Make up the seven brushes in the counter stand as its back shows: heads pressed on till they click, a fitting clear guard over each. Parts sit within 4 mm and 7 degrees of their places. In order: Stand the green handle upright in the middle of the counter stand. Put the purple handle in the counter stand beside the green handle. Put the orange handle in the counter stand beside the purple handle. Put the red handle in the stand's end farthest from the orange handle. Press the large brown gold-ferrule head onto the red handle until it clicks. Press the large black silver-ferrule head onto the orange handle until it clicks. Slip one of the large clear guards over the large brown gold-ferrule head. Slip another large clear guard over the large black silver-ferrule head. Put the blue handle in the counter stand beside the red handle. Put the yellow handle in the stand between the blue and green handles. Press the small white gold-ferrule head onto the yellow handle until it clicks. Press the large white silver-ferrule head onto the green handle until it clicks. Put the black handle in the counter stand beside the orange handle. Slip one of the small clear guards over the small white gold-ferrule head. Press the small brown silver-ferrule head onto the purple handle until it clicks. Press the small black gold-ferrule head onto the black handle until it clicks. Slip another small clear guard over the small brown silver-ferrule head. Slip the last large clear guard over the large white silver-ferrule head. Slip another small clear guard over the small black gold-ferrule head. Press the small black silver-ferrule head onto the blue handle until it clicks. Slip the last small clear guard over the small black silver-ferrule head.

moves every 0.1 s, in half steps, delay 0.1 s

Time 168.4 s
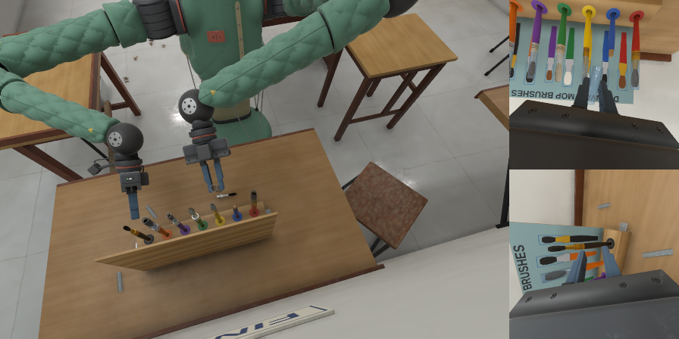C563 R411666301505559419457574551029e297620402 L470645312521554418598488518018e568565398

R472508484520520476500e498498502 L443460457462494507500e419512469
R472508482520520476500e504494498 L455468459468496505500
R474506482520520476500 L471480468480496502500
R474504478522522476500 L486490480488498502500
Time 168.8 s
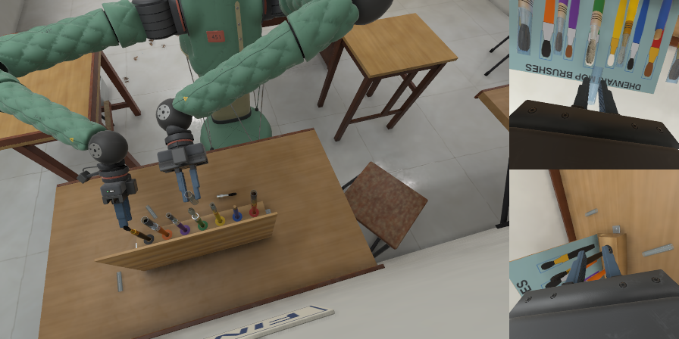C563 R405669297506569428479572567029e295619404 L458638303524532408597498524018e553566393

R476506478522524478500 L498494492
R476508480520524480500 L504498498
R478508480520524480500
R478506478522526482500
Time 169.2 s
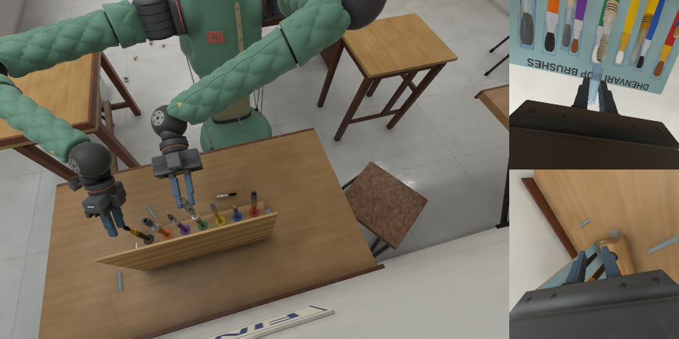C563 R399671292507578438504562579029e296619404 L456637299524528407597500525018e550567392

R478506476522526482500
R482508476520526482500
R482508476520528484500
R484508476520528486500
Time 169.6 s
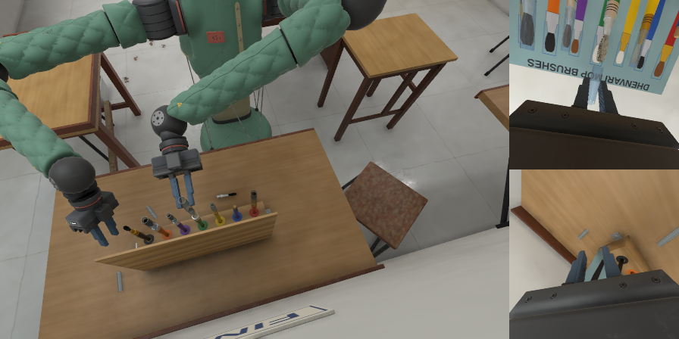C563 R394673287508586450527546584029e297619401 L456637299524528407597500525018e550567392

R486508476522528486500 L502496504
R488508476522528488500
R490506474520528488500e529494463
R494508474520530490500e535492457
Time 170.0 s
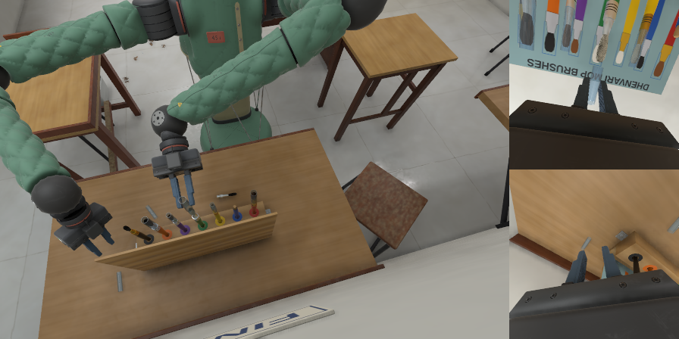C563 R390676281509592463549529582029e301619396 L456637299524528407597500525018e550567392

R494508476522530490500
R498510476522530492500
R498510476520530492500
R502508476520532494500
